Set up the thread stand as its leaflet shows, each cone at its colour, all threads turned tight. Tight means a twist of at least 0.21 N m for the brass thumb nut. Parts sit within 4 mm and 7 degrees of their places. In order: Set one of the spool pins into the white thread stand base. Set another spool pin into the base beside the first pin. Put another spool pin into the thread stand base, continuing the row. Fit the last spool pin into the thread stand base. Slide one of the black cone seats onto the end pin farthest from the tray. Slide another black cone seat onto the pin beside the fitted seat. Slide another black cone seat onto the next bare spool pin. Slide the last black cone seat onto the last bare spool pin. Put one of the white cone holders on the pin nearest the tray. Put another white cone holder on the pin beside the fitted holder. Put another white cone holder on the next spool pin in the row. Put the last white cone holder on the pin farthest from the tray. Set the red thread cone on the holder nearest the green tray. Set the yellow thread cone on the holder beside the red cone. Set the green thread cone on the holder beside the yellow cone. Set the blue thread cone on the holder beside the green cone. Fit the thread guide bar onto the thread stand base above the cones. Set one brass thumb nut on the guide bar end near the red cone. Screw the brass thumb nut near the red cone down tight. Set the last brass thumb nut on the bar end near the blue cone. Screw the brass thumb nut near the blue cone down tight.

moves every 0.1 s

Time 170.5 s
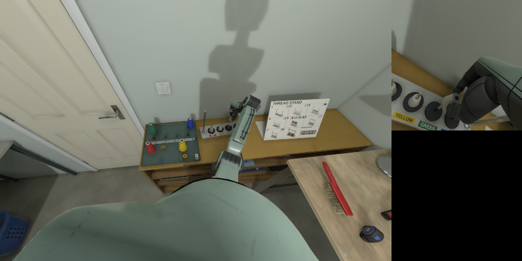C553 R563674413500600499493501600010t520534649i522574650m509554576r487552567e533638309 E524554

R502514502
R499509499
hold
hold
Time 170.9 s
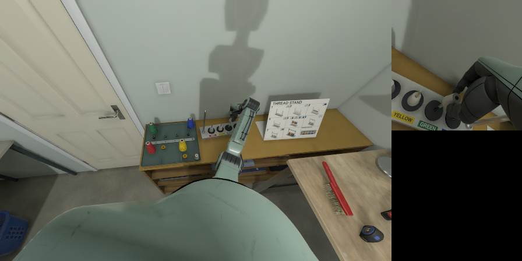C553 R564678413501600500493500600010t520534649i522574650m509554576r487552567e533639308 E524554

R498504502
R498507503499501499500
R499508502
R499508501
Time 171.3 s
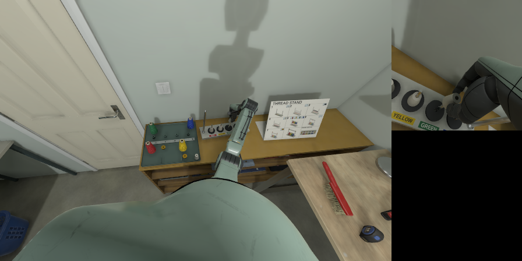C553 R563681414501600499494501600010t520534649i522574650m509554576r487552567e532638308 E524554

R500512500
R500515500
R500521500
R500525500
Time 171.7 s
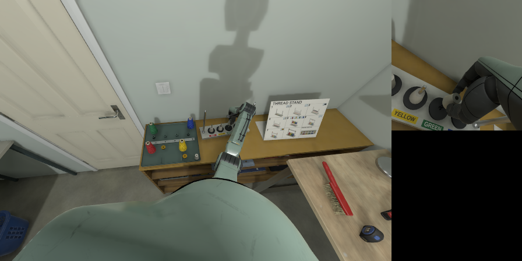C553 R563689414501600499493501600010t520534649i522574650m509554576r487552567e532639308 E524554

R500525500
R501523500500500500500
R501519500
R500513500
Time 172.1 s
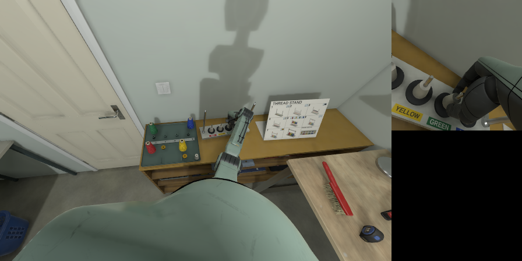C553 R563698414501600499493501600010t520534649i522574650m509554576r487552567e532639308 E524554

R500508500
R500504500
R500501500
hold
hold
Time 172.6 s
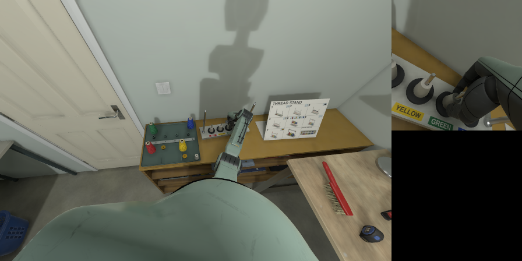C553 R563700414501600499494501600010t520534649i522574650m509554576r487552567e532639308 E524554

Rt500506499i500494499
R500499500t499500500i500499500
R500498500t500499500i500501500
R500498500
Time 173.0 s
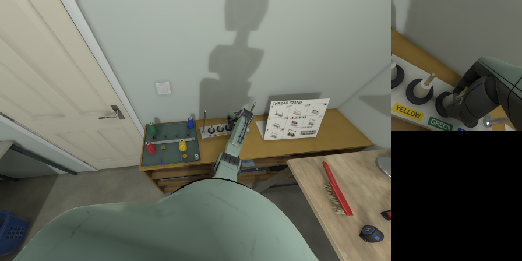C553 R563699414501600499493501600013t520533649i521576650m509554576r487552567e532639308 E524554

R500497500t500499500i500501500
R500494500i500501500
R500488500t500495500i499505500m500500501r500500501
R500481500t500492500i499509500m500499506r500498505
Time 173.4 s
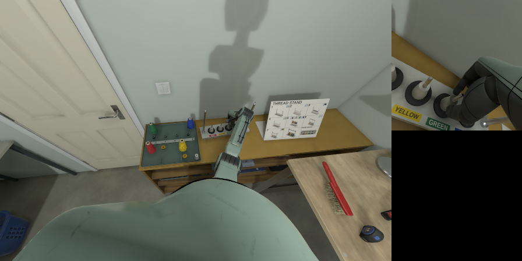C553 R563695414502600499494501600017t520530649i521579650m509554577r487552568e532639307 E524554

R500471500t500490500i499512500m500498509r500499506
R498464498t500494500i499509500m500498509r500499506
R491468492m499500507r500499506
R482477483500499500500m499501505r500498505
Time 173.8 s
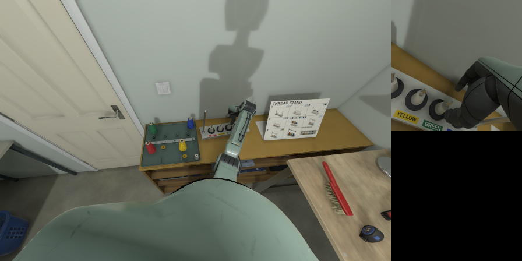C553 R560681412502600500493500600029t520523649i520589650m508552587r487550576e531640307 E524554

R472487474499499499500r500498505
R465495467499499499500
R461501463500499499500m500500501
R460504462500499499500
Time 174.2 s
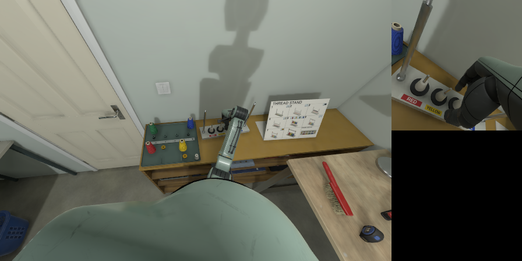C553 R545679397504600501492500600029t520523649i520590650m508553589r487548580e522651295 E524554

R460506463499499499500
R461507463499499499500
R461507463
R461507463499499499500
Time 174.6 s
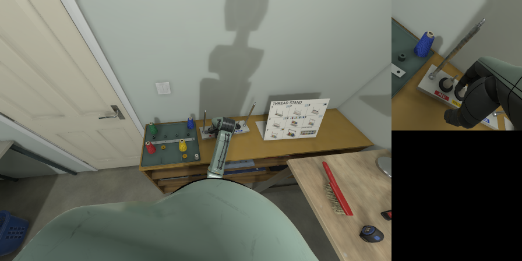C553 R528681381506600501491500600029t520523649i520590650m508552589r487548580e512660278 E524554

R460508462
R461509463500499499500
R462510463
R462512464499499500500
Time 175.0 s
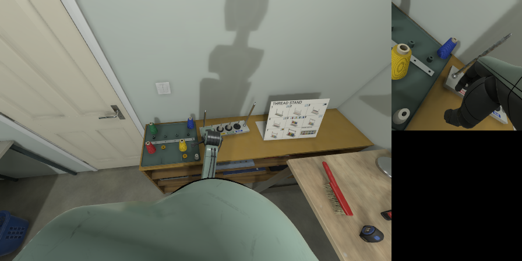C553 R511685364508600501490499600029t520523649i520590650m508552589r487548580e504665260 E524554

R465514467499499500500
R470517472
R478520479500500500500
R486521487
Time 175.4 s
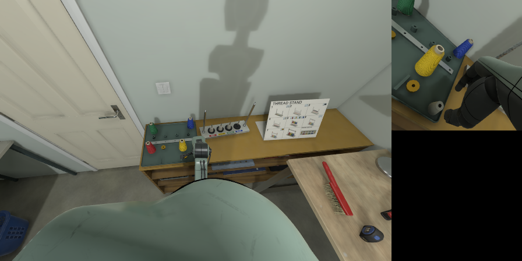C553 R499693353509600501490499599029t520523649i520590650m508552589r487548580e502665244 E524554

R493519493
R498515498
R500509500
hold
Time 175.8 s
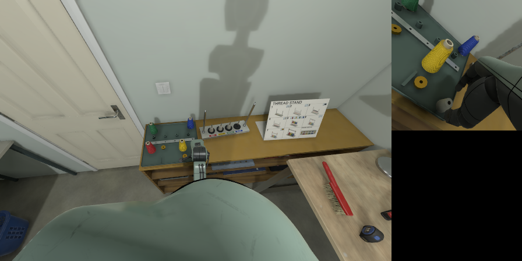C553 R498698352508600501490500599029t520523649i520590650m508552589r487548580e502665239 E524554

hold
hold
R501507500500499500500t500504500i500496500
R501514500t500506500i500494500
R501516499
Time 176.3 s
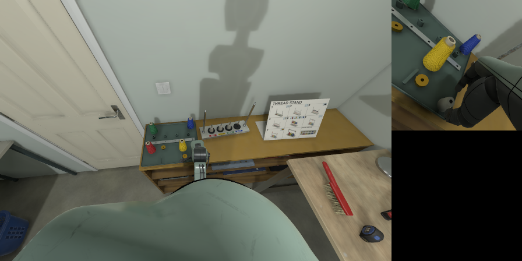C553 R498701352508600501489500599025t520525649i520587650m508552589r487548580e502665239 E524554

R501513499500500500500t499505500i500494500
R500510500t499504500i500494500
R500506500t499504500i500494500
R500503500t500505500i500494500
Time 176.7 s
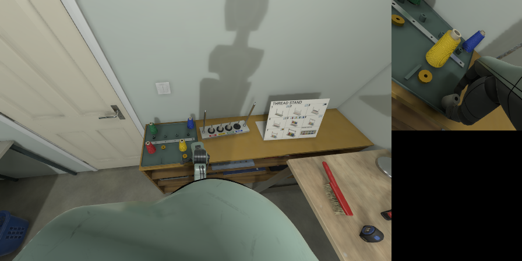C553 R499706352509600501489500599016t519531649i520580650m508552589r487548580e502665237 E524554

R500501500t500505500i500494500
Rt500505500i501494500
Rt500505500i501493500
Rt501503499i501495499
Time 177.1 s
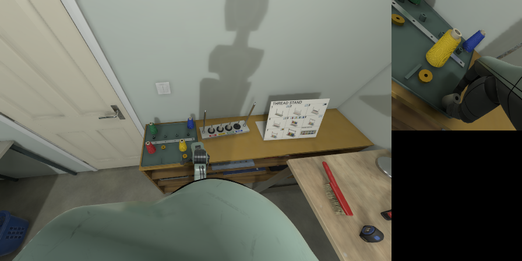C553 R499706352508600501489500599010t519534649i521576651m508553590r487548580e502665237 E524554

R500501500t501508497i501491497m500500497r500500497
Rt501513496i502487495m500500496r500500496
R500500500t501514496
R500496500t501515496m500500496r500500496
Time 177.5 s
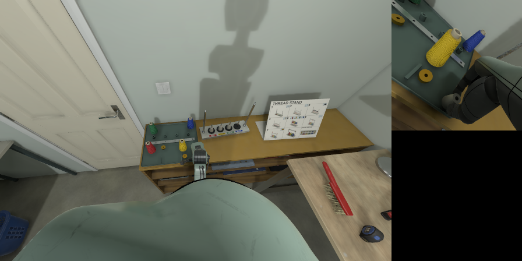C553 R499706352508600501489500599009t519535649i521574650m508553586r487549576e502665237 E524554

R500493500m500500496
R500489500r500500497
R500485500t502514497m500500496r500501497
R500484500
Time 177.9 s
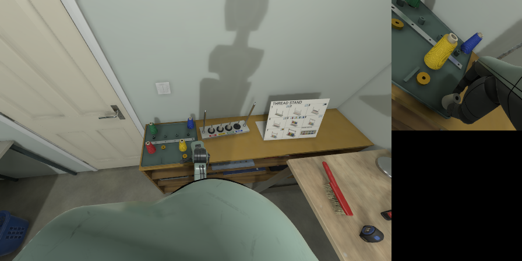C553 R499702352508600501489500599009t519535648i521574650m508553582r487549573e502665238 E524554

R500485500i502487496m500500496r500501497
R500488500
R500491500m500500497r500501497
hold
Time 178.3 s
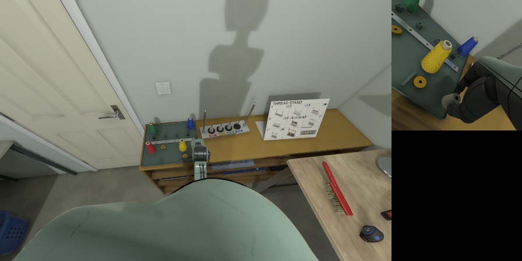C553 R499696352509600501489500599009t520536649i521574650m508553578r487550569e502665240 E524554

R500499500m500501498r500501498
hold
hold
R508497506
R516494513
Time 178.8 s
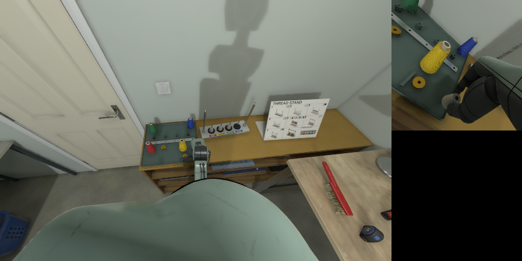C553 R500695353508600501489500599009t520536649i521574650m508554576r487551567e502665241 E524554

R524491520
R531488525
R536486528499501499500
R538486530
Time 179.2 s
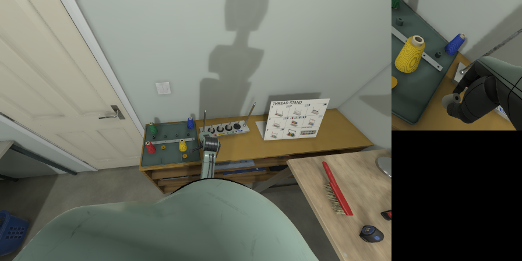C553 R513691363509600500489501599009t520536649i521574650m508554576r487551567e504665255 E524554

R538485531
R539485531
R539485530
R538485530501501499500
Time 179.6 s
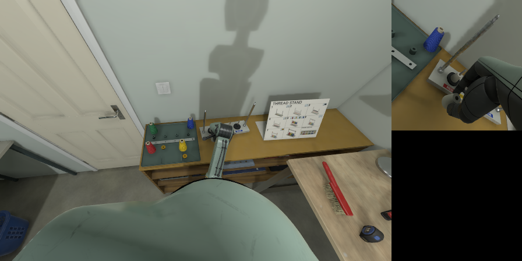C553 R530684377509600500489501599009t520536649i521574650m508554576r487551567e510662273 E524554

R538485530
R538485530500501500500
R538485531500501500500
R539486531500501499500
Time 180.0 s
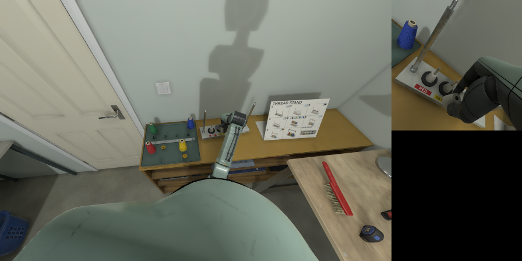C553 R547678391509600499491502600009t520536649i521574650m508554576r487551567e520654289 E524554

R539486531501501499500
R538486530
R538488530501501499500
R538490531
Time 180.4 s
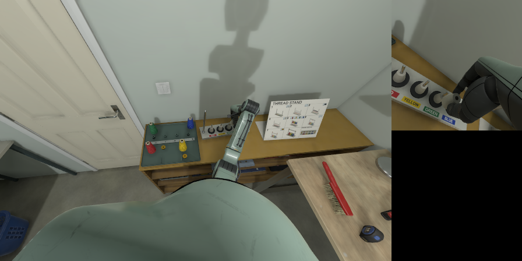C553 R565672405509600499492502600009t520536649i521574650m508554576r487551567e531643303 E524554

R536493529
R532498525501501499500
R524507519
R516514513
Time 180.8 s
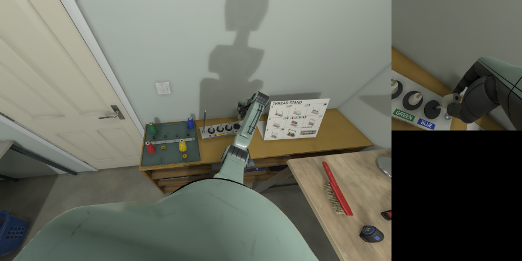C553 R579671416509600499493502600009t520536649i521574650m508554576r487551567e540631313 E524554

R508516507
R501513502
R499508500
R499503500500500500500
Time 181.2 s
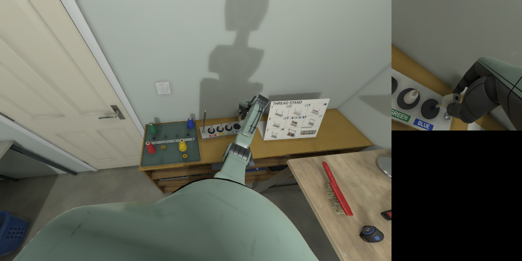C553 R581677417510600499493501600009t520536649i521574650m508554576r487551567e541630314 E524554

hold
hold
R499504500
R499508500
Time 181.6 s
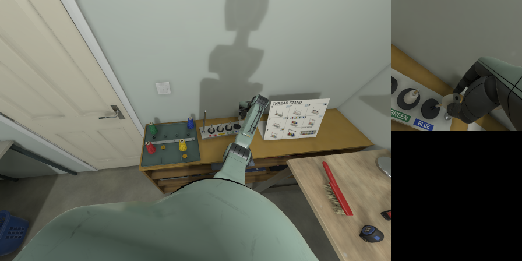C553 R581677417510600499493501600009t520536649i521574650m508554576r487551567e541630314 E524554

R499509500
R500509500
R500512500
R500515500
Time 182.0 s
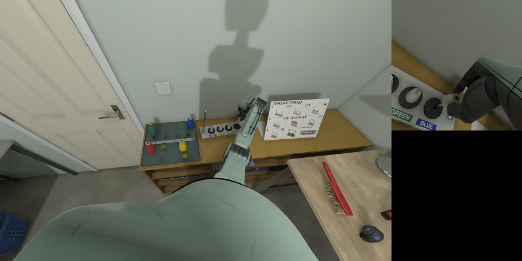C553 R581682418509600499493501600009t520536649i521574650m508554576r487551567e540630314 E524554

R500521500
R500525500
R500525500
R500523500
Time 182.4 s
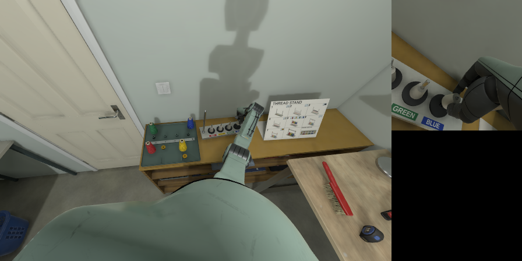C553 R581693418509600499493502600009t520536649i521574650m508554576r487551567e540630314 E524554

R500518500
R500513500
R500508500
R500504500
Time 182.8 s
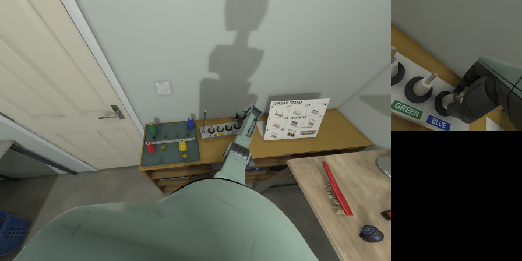C553 R581699418509600499493502600009t520536649i521574650m508554576r487551567e541629314 E524554

hold
hold
Rt501510497i501490497r500501500
R500499500t500503499i500497499r500501500
R500498500t500499500i500501500r500499500
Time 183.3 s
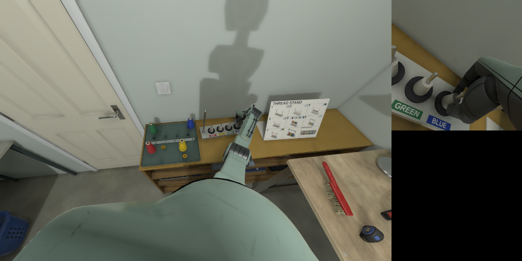C553 R581699418510600499493501600011t520535649i521575650m508554576r487552567e541629314 E524554

R500498500r500499500
R500497500t500499500i500501500
R500494500t500499500
R500488500t500497500i499503500
